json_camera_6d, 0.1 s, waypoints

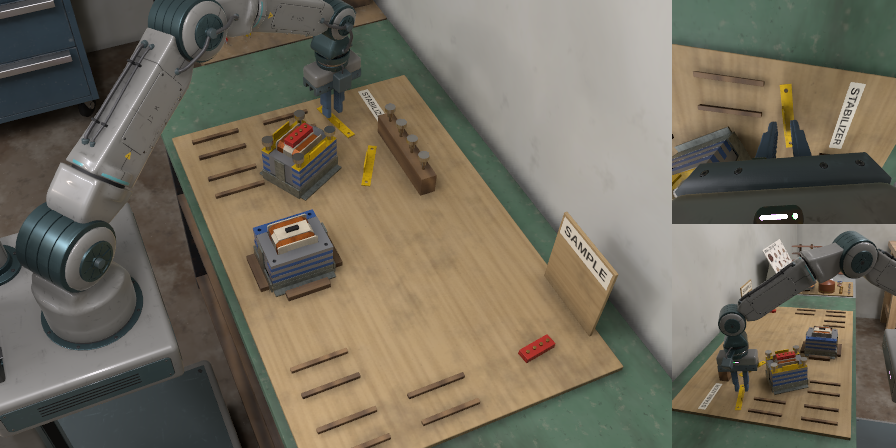R -7 -241 1646, 0 65 76, 81 -44 38, 18. Base. Camera 1138, -1 -66 -76
{"arm": {"position": [-0.007, -0.241, 1.646], "rotation": [-0.582, -0.615, 0.532, 0.813, -0.440, 0.380], "gripper": 0.018}, "base": [0.000, 0.000, 0.000]}

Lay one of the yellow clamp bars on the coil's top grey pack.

{"arm": {"position": [-0.007, -0.226, 1.663], "rotation": [-0.585, -0.614, 0.530, 0.811, -0.443, 0.382], "gripper": 0.018}, "base": [0.000, 0.000, 0.000]}
